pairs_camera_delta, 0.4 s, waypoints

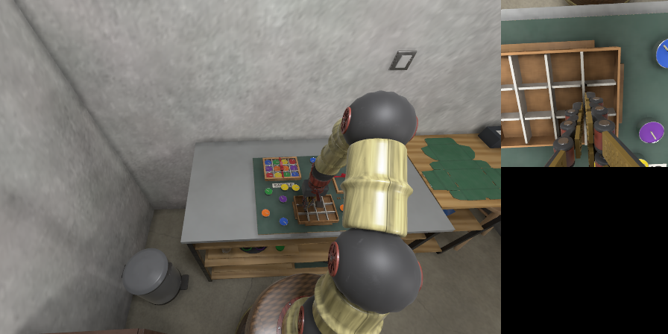R 253 169 1017, -1 58 82, -100 3 -3, 2. Base. Camera 943, 0 -63 -77

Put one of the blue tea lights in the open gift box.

position x=+0 y=+1 z=+1 rotation rx=+0.2 ry=+0.0 rz=+0.0 grip=+10 | base forward=+0 left=+0 turn_left=+0.0
